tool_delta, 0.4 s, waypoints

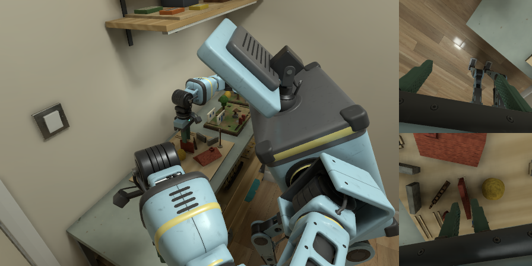R -90 652 927, 0 100 0, -47 0 -88, 21. L -88 497 332, 1 100 0, 9 0 100, 110. Base. Camera 741, -2 56 83, 100 4 0

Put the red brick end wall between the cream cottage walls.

R499499532500500500500 L500500500 B500500500
